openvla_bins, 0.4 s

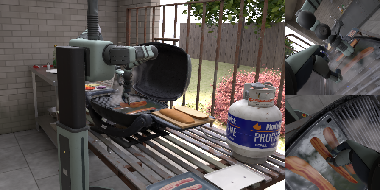R -100 66 1876, 36 90 -23, -55 41 73, 0, tips 12 31 104, 19 41 105, 5 42 105, -8 36 48. L -146 -85 1979, 21 98 -2, -62 15 77, 34, tips 13 -7 93, 13 -71 94, 6 -36 62, -9 -34 55. Base. Camera 772, 2 -97 -24

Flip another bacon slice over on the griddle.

128 138 130 124 129 124 0 128 128 128 128 128 128 128 128 128 128 128 128 128 128 128 128 128 128 110 128 128 128 128 128 128 128 128 128 128 128 128 128 128 128
